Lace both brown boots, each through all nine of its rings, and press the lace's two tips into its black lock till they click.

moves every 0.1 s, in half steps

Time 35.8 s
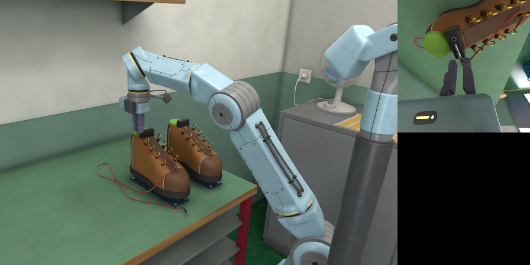C521 R459596489500600500572500430013e523559440

hold
hold
R500500500500500500487
hold
hold
hold
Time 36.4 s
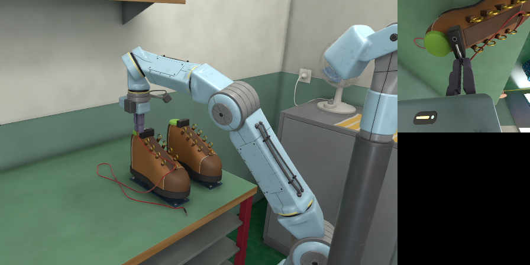C521 R459596489500600500572500430005e523559440

hold
hold
hold
hold
R494486497496502504500
R493472493493510510500
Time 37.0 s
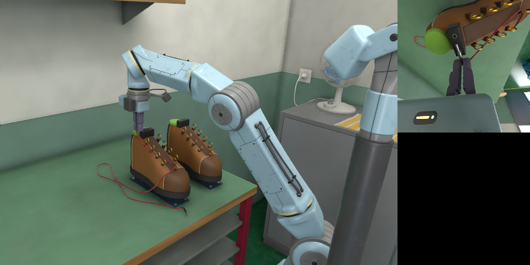C521 R458594488498600498570500429005e523559440

R501466493493532516500
R513462493493558518500
R528464497496576518500e541468464
R538472501499582516500e546466456
R542474502499586513500e551466457
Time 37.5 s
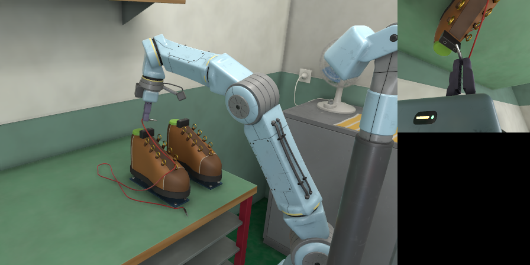C521 R465585487481598501515504401005e532552434

R545474505500590511500e549470461
R544476504500590511500e548474463
R544476504500584511500e545480466
R542480505499582513500
R541486504497580517500
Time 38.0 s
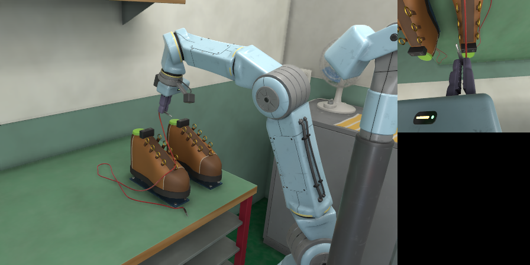C521 R477579489477596518437500422005e545545424

R541492504497578520500
R541498504496572521500
R537502505495566523500
R537504505495564523500
R537504503495564523500
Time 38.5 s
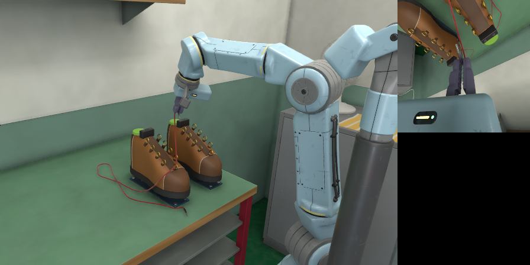C521 R488579490473591531405480477005e562541422

R535504504495562523500
R537504505495562523500
R537506505495562523500
R538506504493566524500e548500505
R540508502495566526500e537500494
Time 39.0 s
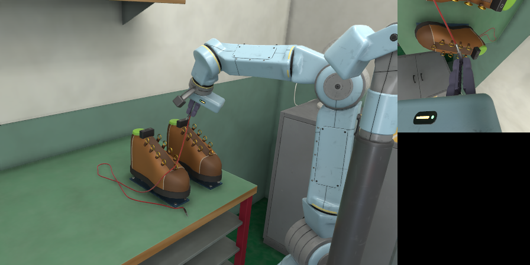C521 R498581491476587542416459535005e578540426

R535522501497564523500e528500494
R523542497499556516500e514500497
R501568493503538506500
R486584489508518497500
R477590486510510493500
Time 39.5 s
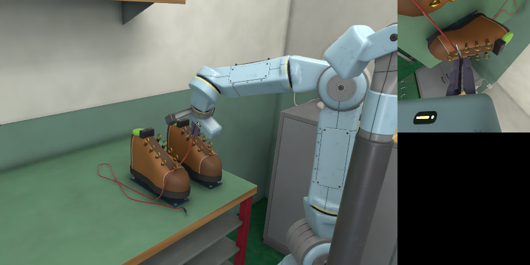C521 R500597490487584553437451561005e578540424

R476582485507508493500
R477560489506504494500
R483536492503502497500
R491516494
hold
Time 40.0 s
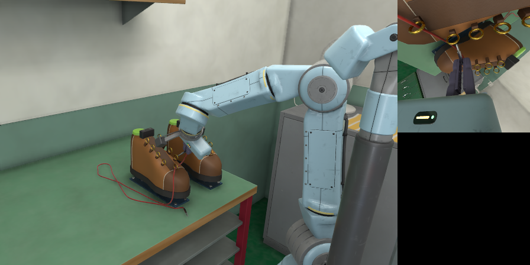C521 R495609487491582556438451561005e568540422

hold
R500500500
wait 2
R499500499499498501500
R494502494497496503500
R493504490494496503500
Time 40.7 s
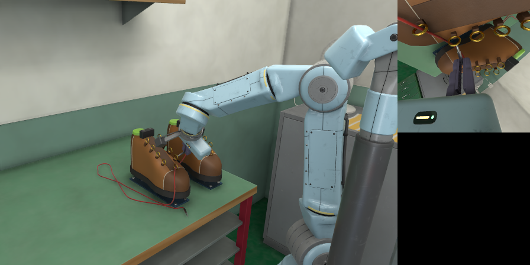C521 R495609486489583555437452561005e568540422

R491508492489494509500
R490510496483488517500
R490510499480484520500
R491508497479484519500
R490506496483488514500
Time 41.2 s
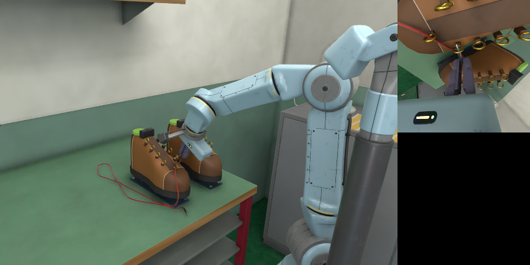C521 R492612485471588539437452561005e571540423

R491504494489492511500
R491502492493494507500
R491500492
R493500493
R493502493
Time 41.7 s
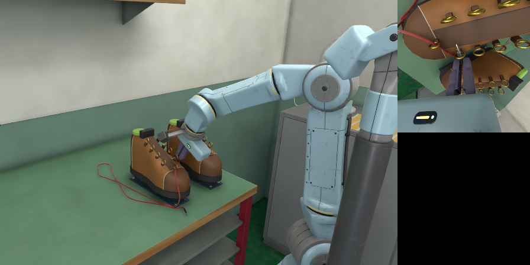C521 R490612483466588534437452561005e571540424

R496502496
hold
hold
R500500500500500500510
R500500500500500500506
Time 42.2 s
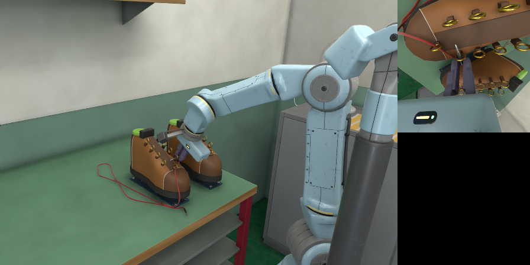C521 R489613483466588534437452561013e571540424

hold
hold
R500498500500500500509
R504484496
R506470489501498499500
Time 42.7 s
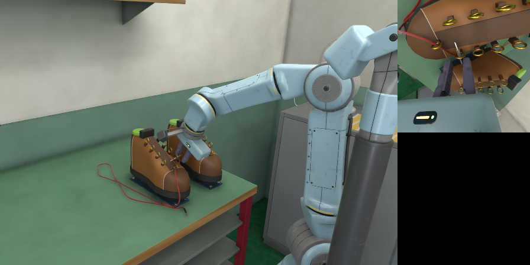C521 R490610482466588534437452561021e572540424

R487476473518474487500
R460494461534448471500
R460518475531460474500
R475534500518488487500
R490526510
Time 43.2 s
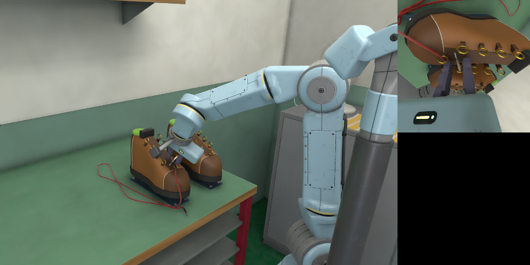C521 R483613478471585544417455533021e567541422

R496510504500502500493
R503500503494514506500
R507500504489528511500
R509500503485536516500
R507500501482538519486
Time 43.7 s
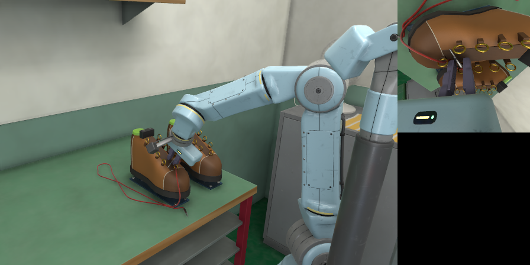C521 R484613478472586542431452553012e566541422

R504500501486526511500
hold
R500502500499502501500
hold
hold
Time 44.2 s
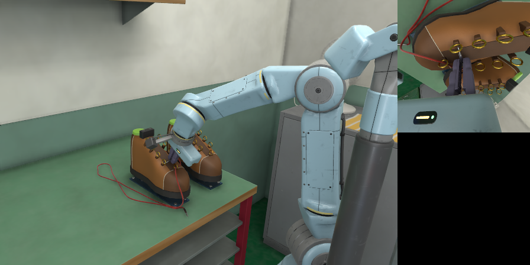C521 R484613479472587540438452561005e566541422

R501498499490492510500
R506494497479484519500
R508490500475480523500
R504494499476480524500
R501496499476482524500
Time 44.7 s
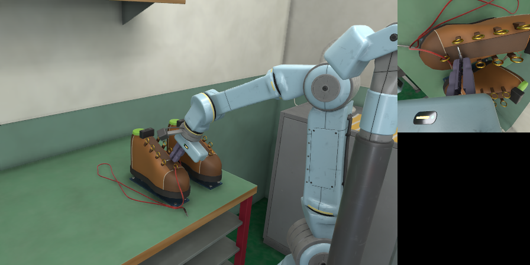C521 R485612478451586517437452561005e572540424

R501496499475482523500
R500496497476482521500
R500492494475482523500
R500482492485488516500
R500468492497492506500
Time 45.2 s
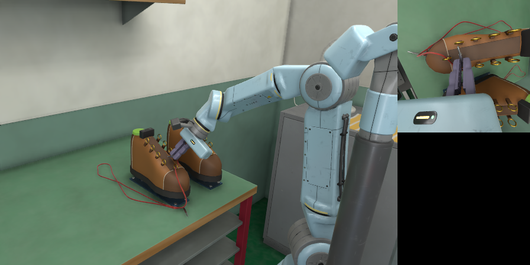C521 R485609476436576494437452561005e571540425

R493450487515468490500
R484438487535440476500
R473446499545424468500
R468458516548420468500e414512499
R461470529548418468500
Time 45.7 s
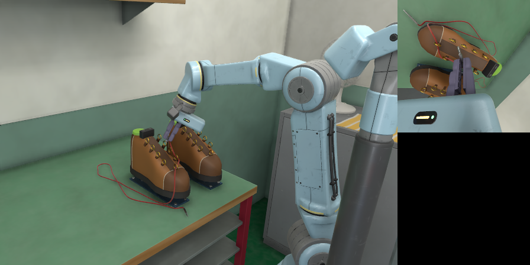C521 R480596476457590492410458504005e561542425

R456472533551414466500
R458478540549416467500
R456478539546414470500
R462484527534416474500
R469492517518416479500
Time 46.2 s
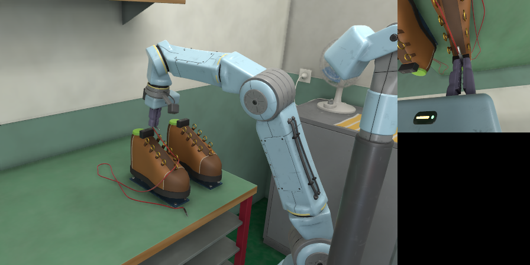C521 R468589485487599510440500420005e539548428

R472498512508414480500
R475500509503412480500
R476502504500412480500
R476502504500414480500
R476502504501416482500
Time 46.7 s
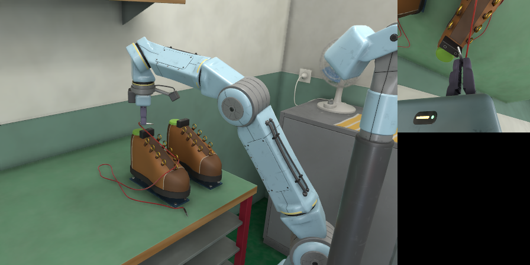C521 R462589487498600506512507401005e528555437

R477504506500416483500
R480504506498418482500
R489514509498434484500e473520510
R501526507500458492500e494502497
R509526506501478496500e508492494
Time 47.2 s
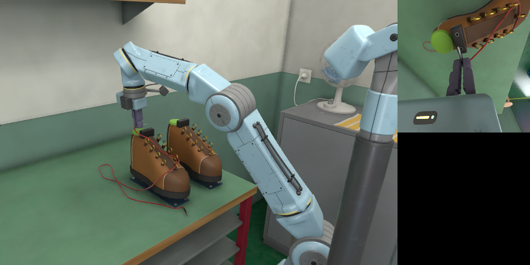C521 R459593489508599508571500429005e521561442

R511520506
R507514501
hold
R500500500
hold
hold
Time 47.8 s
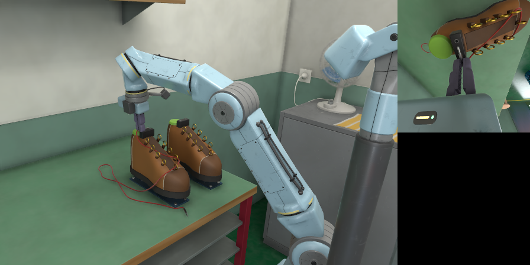C521 R460595490508599509572500430005e523559441

hold
R500500500500500500510
R500500500500500500507
hold
hold
R499500499496500504500
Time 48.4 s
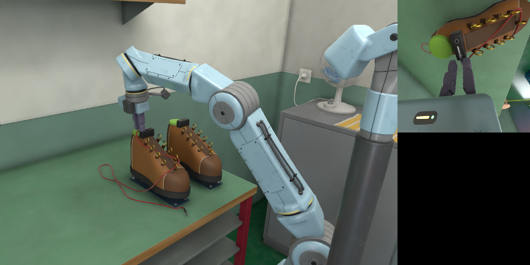C521 R460595490508599509572500430013e523559441

R494502492486500511500
R494504489483500514500
R494504494490500510500
R494502500
R497502503
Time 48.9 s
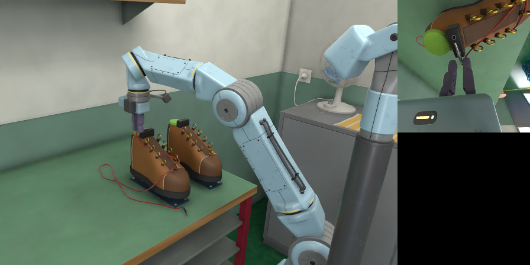C521 R459596488500600500572500430013e525558443

hold
R500500500500500500487
R500500500
hold
hold
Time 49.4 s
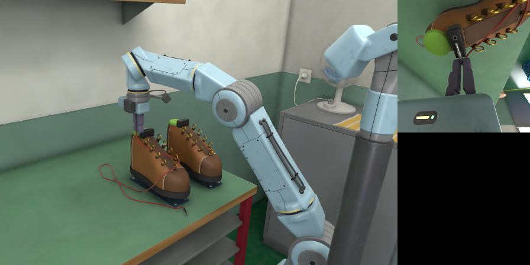C521 R459596489500600500572500430005e525558443

hold
hold
hold
hold
R493486493499500504500
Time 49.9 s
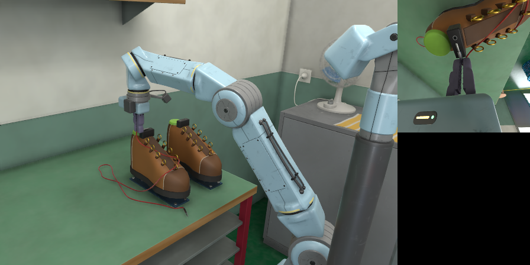C521 R458596488500600500572500430005e525558443

R486472483494500511500
R481462462497498525500
R480462444505494538500
R488474429512494539500
R494496429513496535500
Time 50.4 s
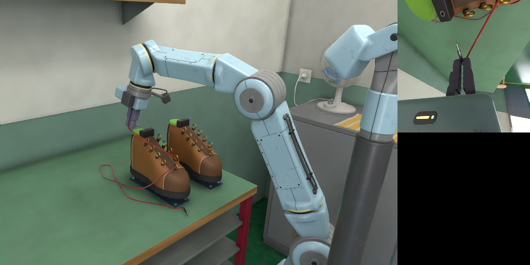C521 R454588475472596503571522434005e536550435

R501512428512498534500
R508524421512498534500
R516536432512496531500
R529544459506496525500
R541546493500496517500
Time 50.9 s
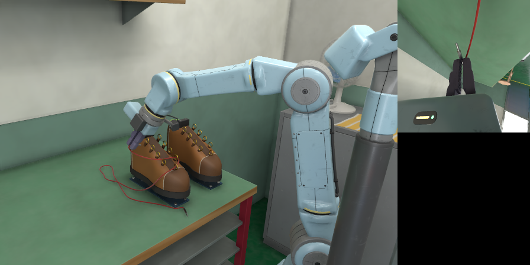C521 R459597459447584509564547438005e559542424

R550548524499496510500
R548544536
R534532534499498501500
R517518520
R507510510500500500500
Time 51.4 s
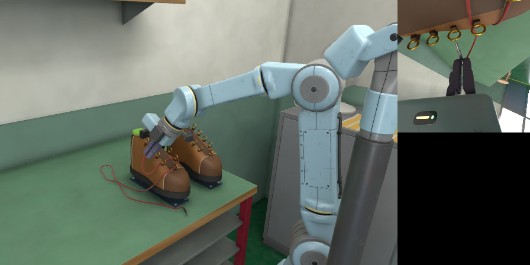C521 R468606466444583507563548439005e565541424

hold
hold
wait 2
R500500503
R504502507503504497500
R506504511506506494500
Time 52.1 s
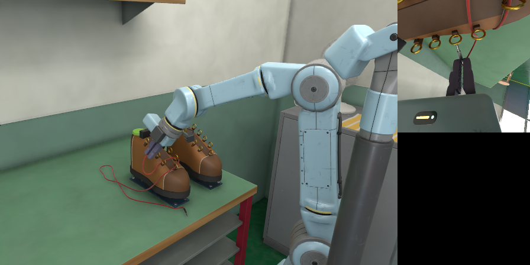C521 R469606467445583509563548439005e565541424

R504508510513508487500
R502512510518514481500
R501510507521514481500
R504508510520514483500
R504506510514512486500
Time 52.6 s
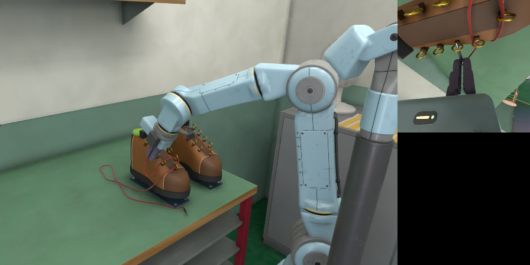C521 R470609470461587529563548439005e562541424

R504504510510508490500
R507502510507504493500
R507500507
R506502506
R507502507
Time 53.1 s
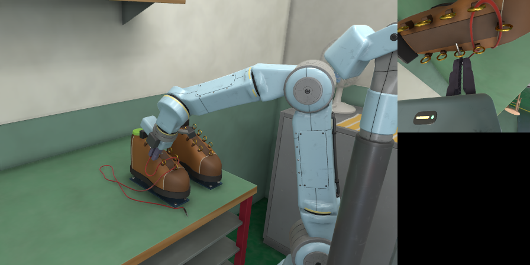C521 R471609472466588534563548439005e560541424

hold
hold
R500500500
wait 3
R501500501
hold
R501500501500500500510
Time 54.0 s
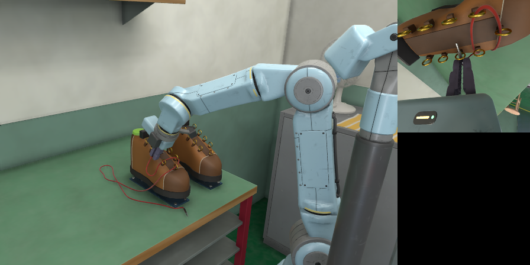C521 R472609473466588533563548439005e561541424

R500500500500500500506
hold
hold
R500500500500500500509
R506492497
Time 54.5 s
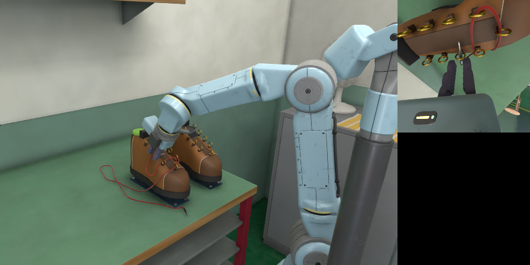C521 R472609473466588533563548439019e561541424

R514478491500500500511
R531480497497498506500
R547500512492494509500
R538522521490492510500
R509536520492494509500
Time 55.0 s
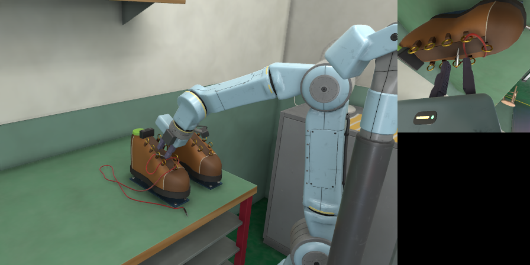C521 R480609475459587527563549439026e569540423

R492530514494496506500
R493514507
R494498506500500500500
R485488513501502499474
R483488514503502497500
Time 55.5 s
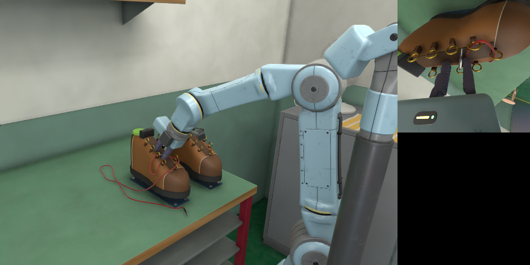C521 R477611478458587526562549439022e565541424

R493494507
R499498501
hold
hold
hold
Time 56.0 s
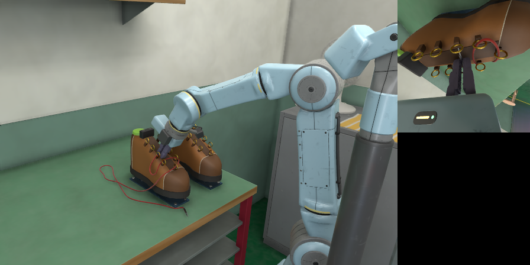C521 R476610478458587527563549439005e564541425

hold
R501498499508508489500
R504496499521518479500
R503494497528520474500
R504492499528520471500
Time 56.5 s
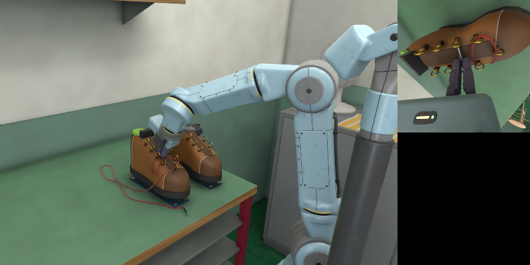C521 R477609478476587544563548439005e561541424

R503494500529522470500e455508483
R504494501532524470500
R506492500531522471500
R510486504525518477500
R508476500513510487500
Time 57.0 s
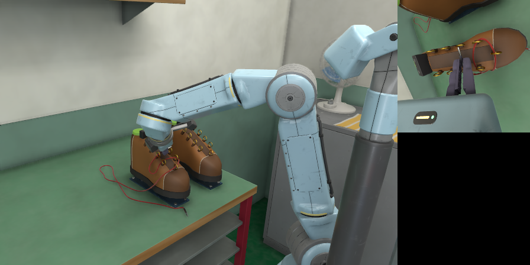C521 R479606478507575566562548439005e550544420

R500466506497502494500
R478456526473496496500
R458450540456494493500
R452454540455494495500
R452458534458492495500
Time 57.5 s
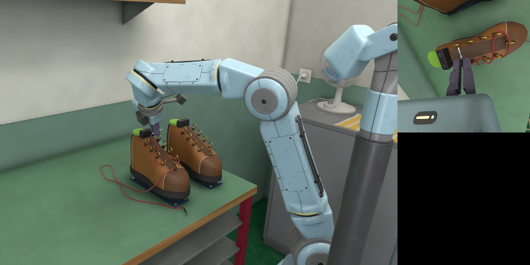C521 R471594486509591541567525430005e540547425

R452472526462492496500
R446484517463494495500
R449492512466494495500
R466508509475494497500
R489520509484498499500
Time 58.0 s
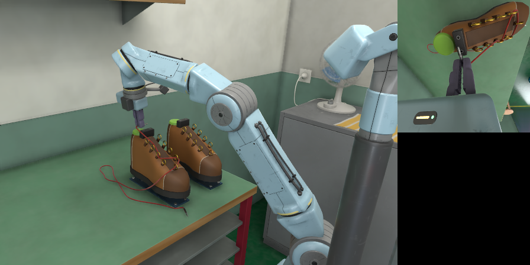C521 R460592490510598514571503430005e522559439

R503522506492500500500
R507522504
R507510501
hold
hold
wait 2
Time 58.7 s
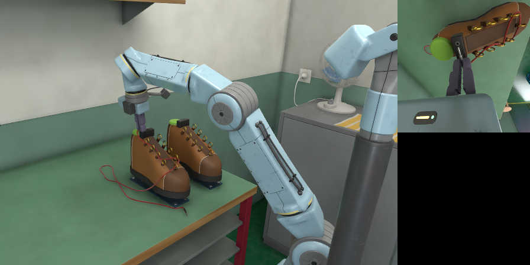C521 R461596491510599511571500430005e522559441

R500500500500500500510
R500500500500500500507
hold
hold
R501500499499500501500
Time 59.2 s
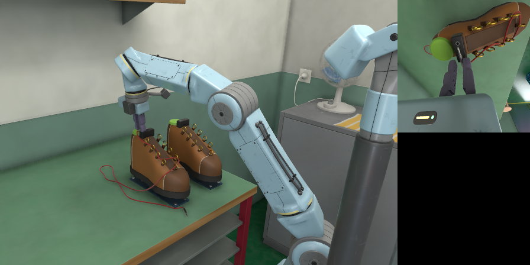C521 R461596490510599511571500430013e522559441

R500500494494500506500
R499500493489500511500
R494502492485500513500
R491502492487498513500
R493502499493500507500
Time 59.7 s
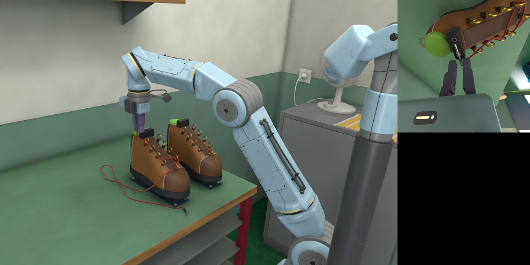C521 R459596489500600501572500430013e525558442

hold
hold
R500500500500500500487
hold
hold
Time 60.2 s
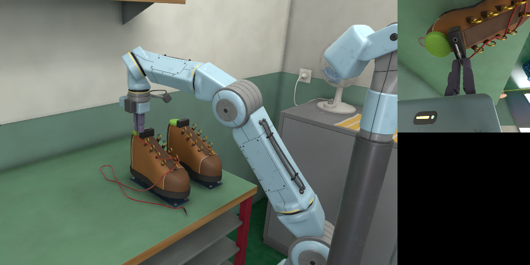C521 R459596489500600500571500430005e525558443

hold
hold
hold
hold
hold
R493486496496502504500
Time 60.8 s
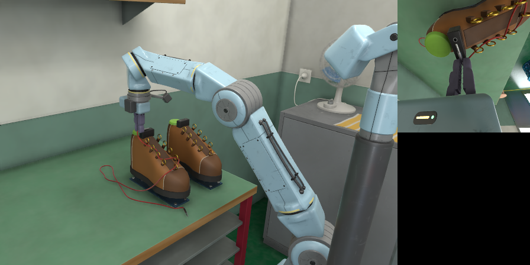C521 R459596489500600500571500430005e525558443

R490470493493510510500
R500460500493534516500
R514452506493560518500
R528452514495582520500
R536458521499592516500
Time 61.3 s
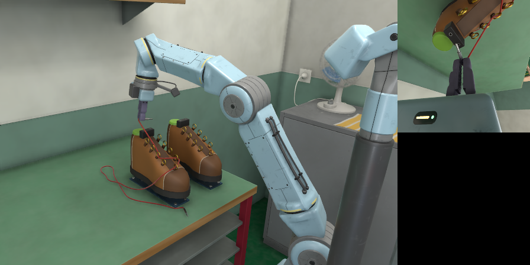C521 R461585490485599498537503407005e530555441

R543458525500598514500
R543460525500598514500e535476464
R544462526500598514500e528482466
R543464525500600514500
R543480522499594518500
